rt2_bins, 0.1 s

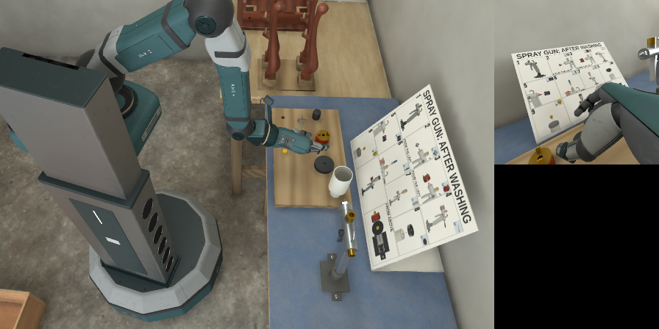R 207 -540 903, 64 -54 -55, -53 -82 20, 35, tips 15 12 124, 15 81 125, 6 44 74. Base. Camera -525 -538 1831, 53 15 -83, 30 -95 2

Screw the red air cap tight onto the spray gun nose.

0 137 128 122 134 120 127 163 128 128 128 128 128 128 128 128 128 128 128 128
